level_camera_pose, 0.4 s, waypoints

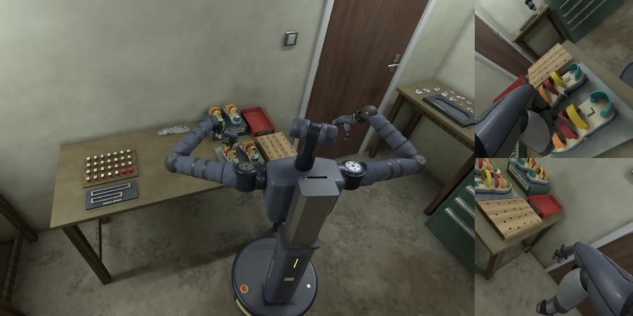R 601 974 1209, 0 100 1, -62 -1 78, 82, tips 15 -2 124, 24 95 125, 6 95 125, -10 41 66, -21 39 59. L 5 1072 1180, 1 100 2, -94 2 -34, 0, tips 21 -43 80, 18 -44 123, 6 -43 74, -10 -40 66, -22 -39 60. Base. Camera 1143, 3 70 71, 100 -4 0
R650743552500600501438499578082t500500500i500500500m500500500r500500500l500500500 L501768545501600502406502466000t500500500i500500500m500500500r500500500l500500500 B500500500

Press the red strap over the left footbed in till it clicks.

R650743553500600500438500578082 L500770544500600500406500466000t500499499i498491502m500499500
